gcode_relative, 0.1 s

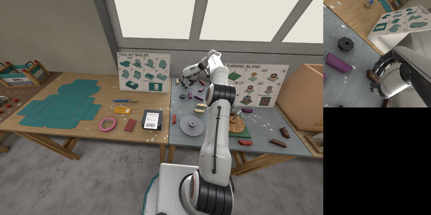R 827 8 32, 21 -5 -98, 9 100 -3, 32, tips 21 40 176, 34 93 178, 9 93 178, -14 57 94, -30 55 84. Base. Camera 20 163 634, 65 6 -76, 9 -100 0

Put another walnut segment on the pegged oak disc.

G91 G1 X-0.2 Y0.1 Z-1.9 A0.0 B0.0 C0.0 S32.1
